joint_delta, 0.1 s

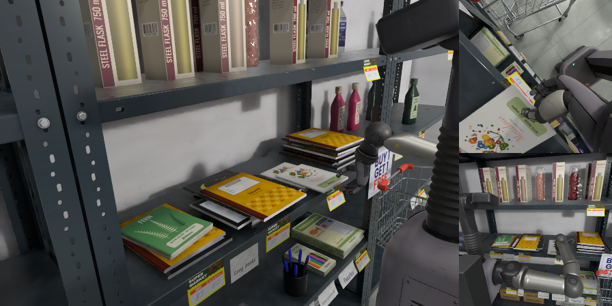R joints 100 103 98 117 91 86 14, 408 -407 24, 85 0 -53, -53 0 -85, 27, tips 12 19 104, 18 59 105, 3 59 106, -10 60 102. Torso joints 594. Base. Camera -21 500 459, 68 -66 -32, -70 -71 -5

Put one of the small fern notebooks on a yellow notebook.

R503503504503509511485499t500500500i500499500m500501500r500501500 B500500500
